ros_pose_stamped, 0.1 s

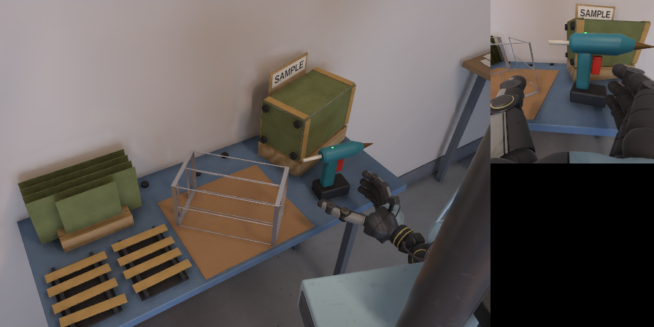R 581 -51 105, 91 42 0, 42 -91 -4, 140, tips 0 -91 176, 30 73 178, 0 73 178, -30 74 178. Base. Camera -243 426 986, 74 -16 -65, -19 -98 3
pose: {position: {x: 0.5806, y: -0.0514, z: 0.1051}, orientation: {x: -0.692, y: -0.139, z: -0.689, w: 0.164}}
gripper: {position: 0.1405}
thumb: {thumb_x: 0.0000, thumb_y: -0.0909, thumb_z: 0.1758}
index: {index_x: 0.0303, index_y: 0.0728, index_z: 0.1781}
middle: {middle_x: 0.0000, middle_y: 0.0729, middle_z: 0.1781}
ring: {ring_x: -0.0303, ring_y: 0.0739, ring_z: 0.1783}
base: {forward: 0.0000, left: 0.0000, turn_left: 0.000}

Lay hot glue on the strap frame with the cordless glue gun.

pose: {position: {x: 0.5913, y: -0.0640, z: 0.1058}, orientation: {x: -0.731, y: -0.076, z: -0.674, w: 0.074}}
gripper: {position: 0.1233}
thumb: {thumb_x: 0.0000, thumb_y: -0.0820, thumb_z: 0.1759}
index: {index_x: 0.0303, index_y: 0.0617, index_z: 0.1781}
middle: {middle_x: 0.0000, middle_y: 0.0618, middle_z: 0.1781}
ring: {ring_x: -0.0303, ring_y: 0.0628, ring_z: 0.1783}
base: {forward: -0.0002, left: 0.0000, turn_left: 0.000}
